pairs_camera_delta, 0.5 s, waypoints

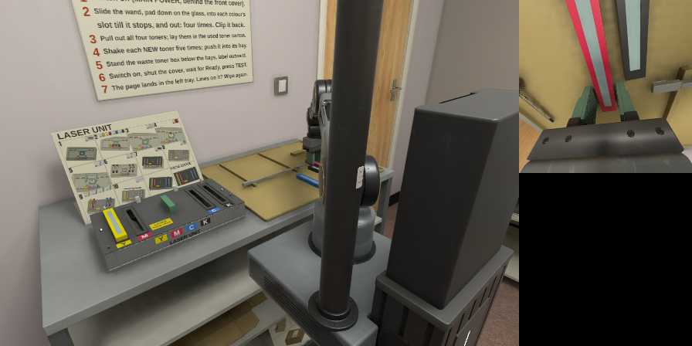R 236 -57 1266, 3 92 40, -82 26 -51, 33. Base. Camera 495, -4 -91 -40

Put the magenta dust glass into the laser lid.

position x=+0 y=+5 z=+2 rotation rx=+0.1 ry=+0.0 rz=+0.0 grip=-8 | base forward=+0 left=+0 turn_left=+0.0
